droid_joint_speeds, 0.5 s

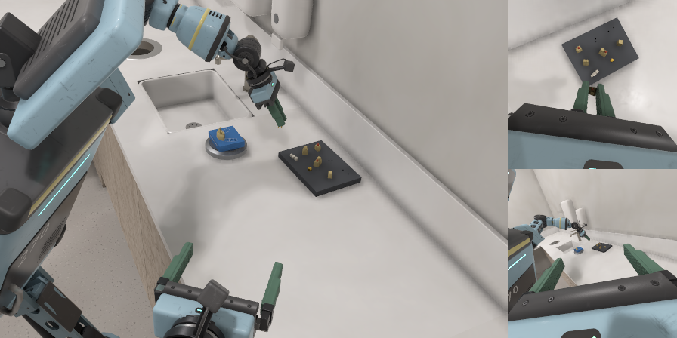R joints 76 38 -15 104 -59 72 -36, 489 -151 400, 3 100 -7, 100 -3 1, 110. L joints 52 109 -50 99 -73 37 -7, 422 636 135, 49 2 -87, 1 -100 -2, 15. Torso joints 414. Base. Camera 604 -611 917, -16 78 -61, 97 23 5

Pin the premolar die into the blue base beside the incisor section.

[0.00, 0.00, 0.00, 0.00, 0.00, 0.00, 0.00, 0.00, 0.14, 0.62, -0.69, 0.59, 0.11, -0.60, 0.10, 1.00, 0.000, 0.000, 0.000, 0.000]
